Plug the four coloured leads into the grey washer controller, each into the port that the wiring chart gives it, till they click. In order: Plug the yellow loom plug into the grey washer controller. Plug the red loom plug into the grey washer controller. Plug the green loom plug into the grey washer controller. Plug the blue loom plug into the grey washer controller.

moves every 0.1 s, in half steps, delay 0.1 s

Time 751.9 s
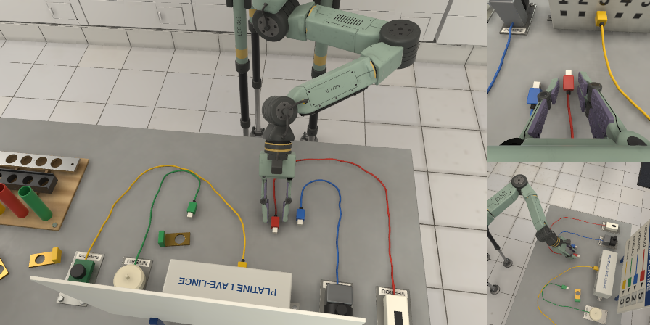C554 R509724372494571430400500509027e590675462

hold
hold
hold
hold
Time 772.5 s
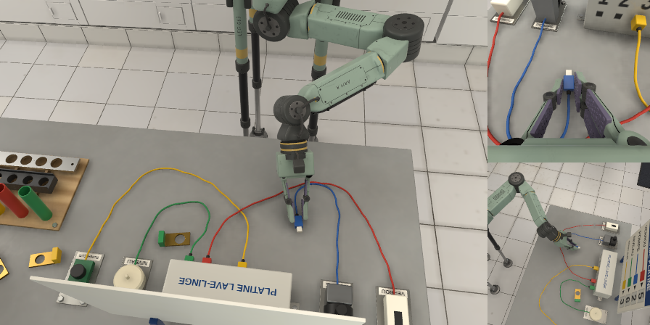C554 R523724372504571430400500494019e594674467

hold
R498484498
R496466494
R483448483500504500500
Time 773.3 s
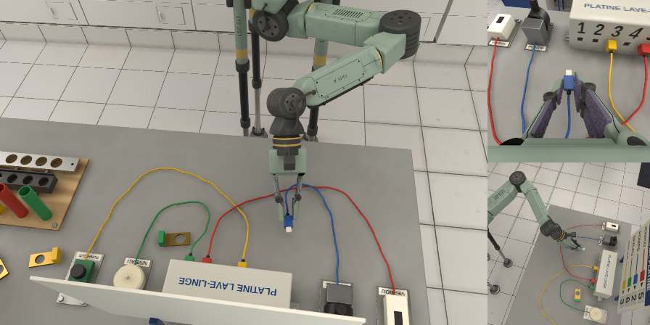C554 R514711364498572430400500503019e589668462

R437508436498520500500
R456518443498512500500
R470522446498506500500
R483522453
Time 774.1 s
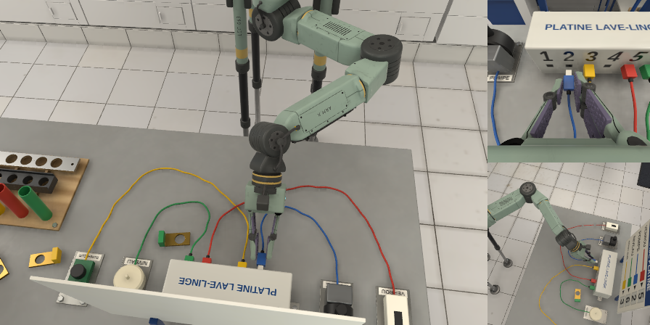C554 R500715344490571431401500514019e575673445

R500500498
hold
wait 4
R500500494500502500500
R499500490
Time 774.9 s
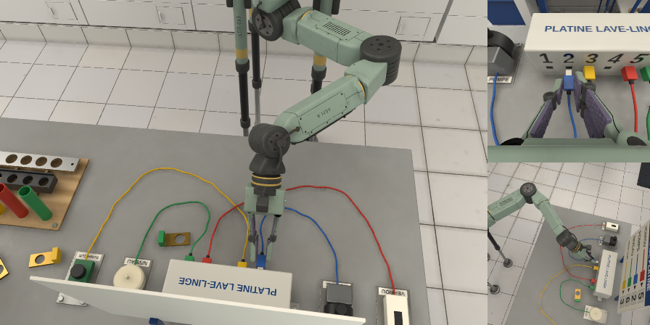C554 R500715343490571430401500514019e575673445

R499500490
R497500492
R497500492
R497500492
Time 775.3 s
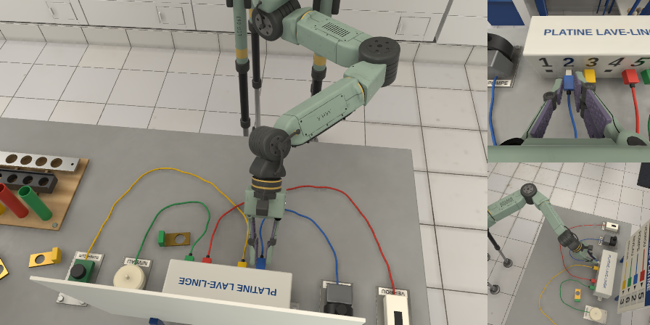C554 R500715341490571431401500515019e574673444

hold
hold
hold
R499500492
R499500488
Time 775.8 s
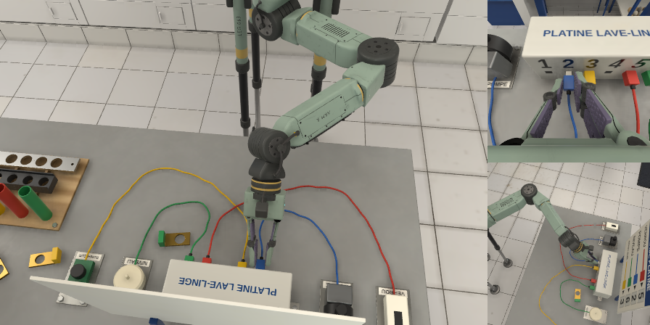C554 R500715341490572431401501515019e573673443

R499500484
R499502484496500500500
R499502484
R499502484
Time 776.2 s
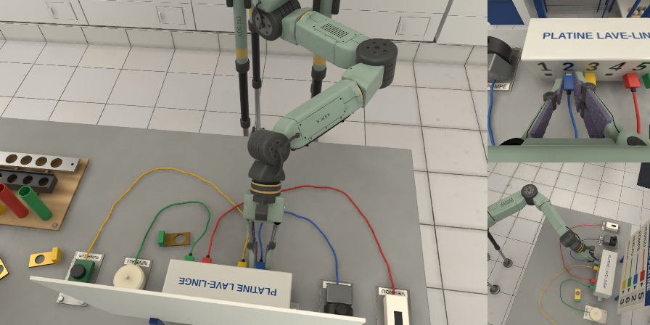C554 R499715339490572431401500515019e572673443

hold
hold
R500500498
R500498504500500500500
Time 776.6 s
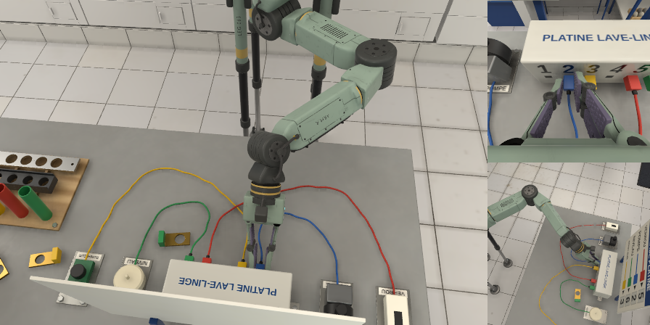C554 R499716338490571431401501515019e571674442

hold
R500498504
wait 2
R500500500
hold
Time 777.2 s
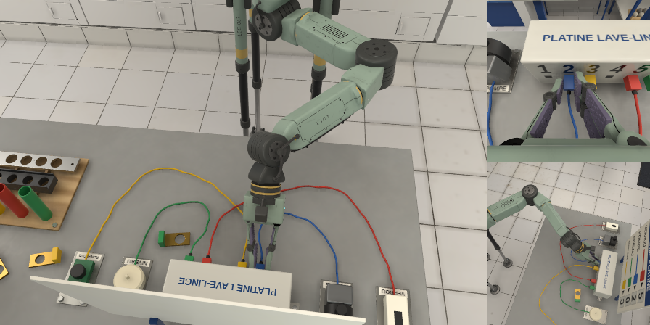C554 R499716338490571430401501515019e572674443

hold
hold
R500500502500500500510
R500500502500500500509
hold
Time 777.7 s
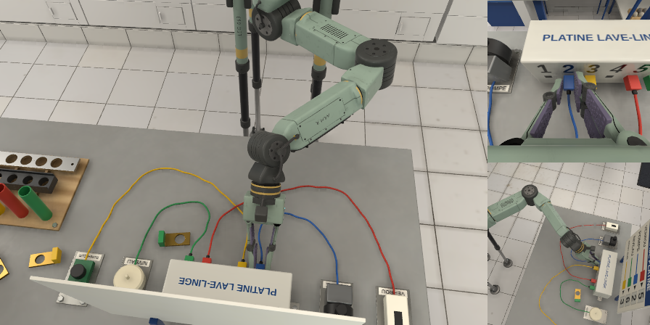C554 R499716339490571431401501515025e572674443

hold
R500496502
R501484510
R503470520500500500506
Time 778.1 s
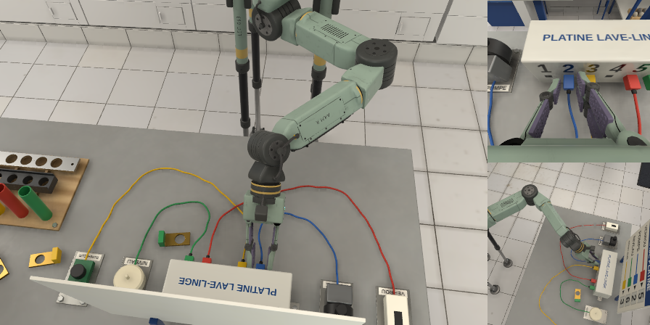C554 R499714339490571430401501515028e572673443

R506458532
R507450544500500500532
R508442558
R509440568
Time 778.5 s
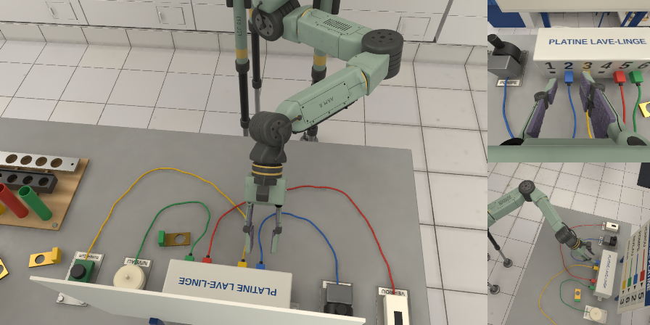C554 R501706346490571430401501515044e575669446

R509442570
R509448566
R508460556
R505470544
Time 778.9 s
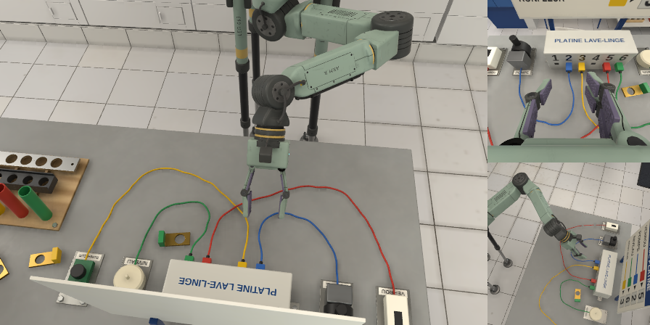C554 R503694360490571430401501515060e581662455

R504480530
R503488518
R501496508
hold
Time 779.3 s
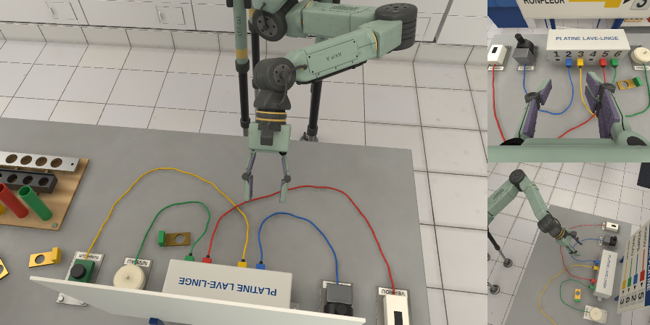C554 R503690366490571430401501515060e584659459

hold
hold
hold
hold
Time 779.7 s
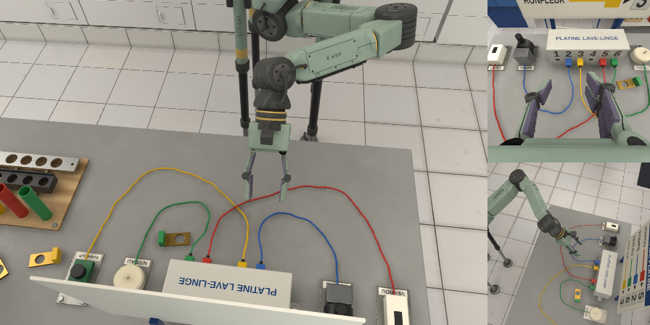C554 R503690366490571430401501515060e584659459

hold
hold
hold
hold
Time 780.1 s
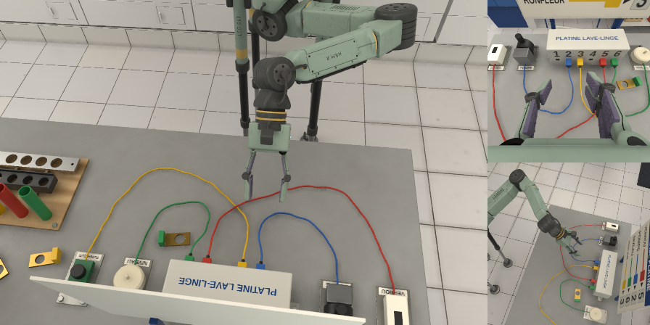C554 R503690366490571430401501515060e584659459

done
